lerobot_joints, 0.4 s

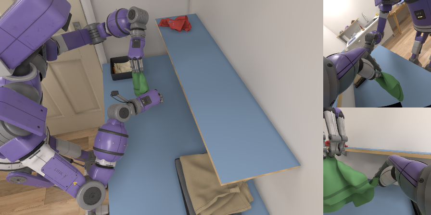R joints 52 30 -43 125 10 -56 68, 516 16 1014, 36 59 -72, 90 -1 44, 0, tips 14 38 126, 20 49 125, 4 47 126, -13 47 121. L joints 93 43 -47 94 -68 96 127, 454 128 1095, -3 -8 -100, 28 96 -9, 0, tips 14 -40 124, 21 -52 126, 4 -50 125, -13 -47 122. Torso joints 452. Base. Camera 416 -625 1700, 13 64 -76, 97 -23 -3
{"right_j1.pos": 52.0, "right_j2.pos": 29.5, "right_j3.pos": -43.0, "right_j4.pos": 124.7, "right_j5.pos": 10.0, "right_j6.pos": -56.1, "right_j7.pos": 68.1, "right_grip.pos": 0, "right_thumb_x.pos": 13.8, "right_thumb_y.pos": 38.0, "right_thumb_z.pos": 125.5, "right_index_x.pos": 20.0, "right_index_y.pos": 49.1, "right_index_z.pos": 125.0, "right_middle_x.pos": 4.2, "right_middle_y.pos": 47.1, "right_middle_z.pos": 125.5, "right_ring_x.pos": -12.9, "right_ring_y.pos": 47.3, "right_ring_z.pos": 121.1, "left_j1.pos": 92.6, "left_j2.pos": 42.9, "left_j3.pos": -46.9, "left_j4.pos": 94.2, "left_j5.pos": -67.5, "left_j6.pos": 96.1, "left_j7.pos": 126.9, "left_grip.pos": 0, "left_thumb_x.pos": 14.3, "left_thumb_y.pos": -40.2, "left_thumb_z.pos": 124.5, "left_index_x.pos": 20.8, "left_index_y.pos": -52.4, "left_index_z.pos": 125.6, "left_middle_x.pos": 3.9, "left_middle_y.pos": -49.7, "left_middle_z.pos": 124.6, "left_ring_x.pos": -12.6, "left_ring_y.pos": -47.3, "left_ring_z.pos": 121.7, "t1.pos": 452.0, "forward.pos": 0.0, "left.pos": 0.0, "turn_left.pos": 0.0}

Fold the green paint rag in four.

{"right_j1.pos": 60.1, "right_j2.pos": 26.7, "right_j3.pos": -46.4, "right_j4.pos": 130.1, "right_j5.pos": 4.5, "right_j6.pos": -71.6, "right_j7.pos": 64.3, "right_grip.pos": 0, "right_thumb_x.pos": 16.8, "right_thumb_y.pos": 57.5, "right_thumb_z.pos": 118.7, "right_index_x.pos": 19.5, "right_index_y.pos": 39.0, "right_index_z.pos": 120.9, "right_middle_x.pos": 4.1, "right_middle_y.pos": 43.6, "right_middle_z.pos": 123.1, "right_ring_x.pos": -12.9, "right_ring_y.pos": 47.3, "right_ring_z.pos": 121.2, "left_j1.pos": 89.4, "left_j2.pos": 47.1, "left_j3.pos": -46.1, "left_j4.pos": 96.9, "left_j5.pos": -68.6, "left_j6.pos": 92.9, "left_j7.pos": 127.9, "left_grip.pos": 0, "left_thumb_x.pos": 16.7, "left_thumb_y.pos": -59.0, "left_thumb_z.pos": 116.9, "left_index_x.pos": 19.9, "left_index_y.pos": -41.2, "left_index_z.pos": 121.6, "left_middle_x.pos": 4.4, "left_middle_y.pos": -45.0, "left_middle_z.pos": 122.2, "left_ring_x.pos": -12.6, "left_ring_y.pos": -47.5, "left_ring_z.pos": 121.7, "t1.pos": 451.8, "forward.pos": -0.1, "left.pos": -0.2, "turn_left.pos": 0.0}
